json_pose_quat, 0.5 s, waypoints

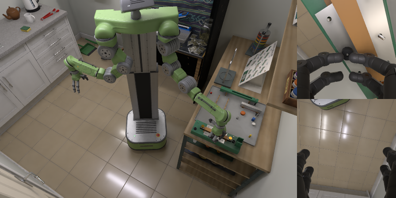R 21 -515 142, 0 0 -100, 95 -31 0, 126, tips 18 -74 147, 18 74 147, -18 74 147, -18 -74 147. L 513 520 69, 11 5 -99, -50 86 -1, 7, tips 19 11 130, 18 -12 130, -18 -13 131, -18 12 130. Base. Camera 1136 77 1341, -62 -2 -79, 2 100 -4
{"right": {"position": [0.021, -0.515, 0.142], "rotation": [0.000, -0.809, -0.588, -0.002], "gripper": 0.126, "thumb": [0.018, -0.074, 0.147], "index": [0.018, 0.074, 0.147], "middle": [-0.018, 0.074, 0.147], "ring": [-0.018, -0.074, 0.147]}, "left": {"position": [0.513, 0.520, 0.069], "rotation": [0.059, -0.260, 0.964, 0.011], "gripper": 0.007, "thumb": [0.019, 0.011, 0.130], "index": [0.018, -0.012, 0.130], "middle": [-0.018, -0.013, 0.131], "ring": [-0.018, 0.012, 0.130]}, "base": [0.000, 0.000, 0.000]}

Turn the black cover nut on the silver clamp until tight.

{"right": {"position": [0.022, -0.514, 0.143], "rotation": [0.000, -0.809, -0.588, -0.001]}, "left": {"position": [0.510, 0.499, 0.062], "rotation": [0.059, 0.334, 0.940, -0.020], "gripper": 0.016, "thumb": [0.018, 0.016, 0.134], "index": [0.018, -0.015, 0.133], "ring": [-0.018, 0.012, 0.131]}}
